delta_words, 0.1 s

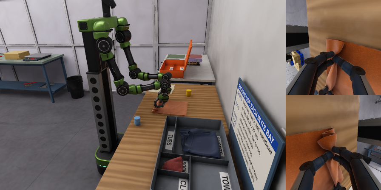R 86 805 1471, -53 82 23, -79 -57 23, 0, tips 0 -10 145, 12 4 146, -12 4 147. L 126 805 1619, -58 82 3, 80 58 -15, 0, tips 0 8 146, 12 -6 147, -12 -5 148. Base. Camera 849, -2 42 91, 100 5 0

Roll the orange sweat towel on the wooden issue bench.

R left 15 up 11 away 3 tipnear 2 tipright 8t500526485i500481490m500479489 L left 15 up 11 away 3 tipnear 1 tipright 8t500472483i500521488m500524487 B500500500
